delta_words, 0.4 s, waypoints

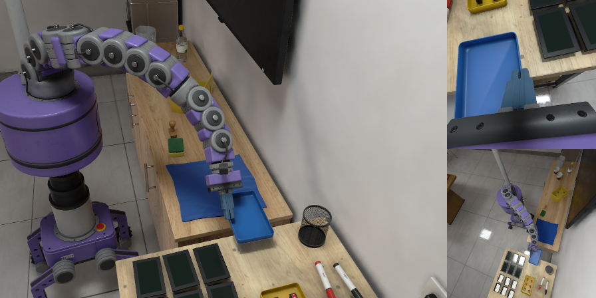R 60 895 834, 19 71 -68, -96 -1 -28, 2. Base. Camera 966, 3 62 79, 100 -5 0

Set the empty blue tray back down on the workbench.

R up 1 tipaway 0 close 2 B498416501
